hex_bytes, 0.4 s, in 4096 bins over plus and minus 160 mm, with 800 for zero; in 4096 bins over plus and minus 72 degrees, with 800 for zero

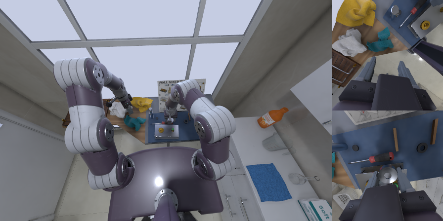R 34 795 416, 1 100 2, 100 -1 6, 51. L -255 633 417, 1 100 -1, 55 -1 -83, 64. Base. Camera 922, 0 84 54, 100 0 0

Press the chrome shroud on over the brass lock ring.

54F4C67A28008008008E07F880080080080080051B800800800
